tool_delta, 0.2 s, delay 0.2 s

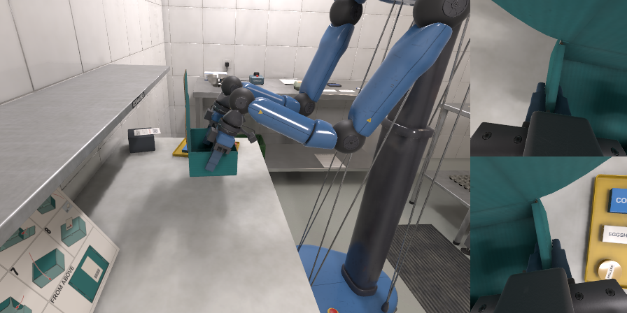R -96 406 992, -41 91 -5, -13 0 99, 13. L -66 402 774, -41 91 -6, -12 1 99, 13. Base. Camera 1387, 1 43 90, 100 -3 0

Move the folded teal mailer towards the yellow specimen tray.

R453514547498500505487 L462515551498500505487 B500500500
